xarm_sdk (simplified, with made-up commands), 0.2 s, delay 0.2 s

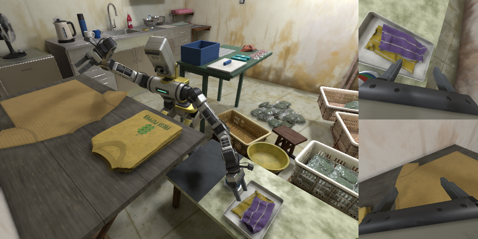R 515 -226 680, 81 -35 -46, -39 -92 1, 110. L 381 706 157, 21 53 -82, 98 -7 21, 80. Base. Camera 1018 773 1003, -68 -47 -56, -56 83 -2
right.set_servo_cartesian([514.6, -225.9, 680.3, 178.6, -62.4, -21.9])
right.set_gripper_position(850)
left.set_servo_cartesian([380.6, 705.5, 156.8, 165.7, -32.1, 93.7])
left.set_gripper_position(616)
base.move(0.0, 0.0, 0.0)

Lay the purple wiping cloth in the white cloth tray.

right.set_servo_cartesian([514.6, -225.8, 680.4, 178.6, -62.4, -21.9])
left.set_servo_cartesian([400.1, 662.1, 142.6, 151.4, -38.1, 113.5])
base.move(0.0, 0.1, 0.0)
